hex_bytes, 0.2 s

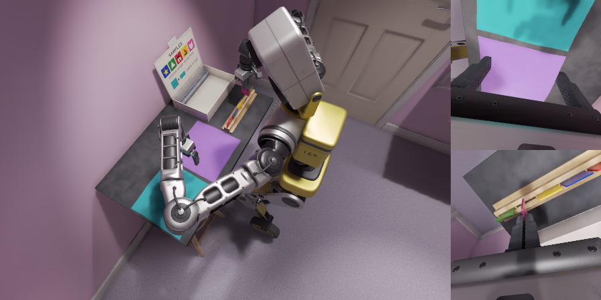R 68 807 801, 0 100 0, -70 0 -71, 2. L -194 795 423, 0 100 0, -87 0 50, 110. Base. Camera 933, -3 87 49, 100 4 0

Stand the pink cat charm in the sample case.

7C68027F8800801BC1F8E800800800800800800000800800800
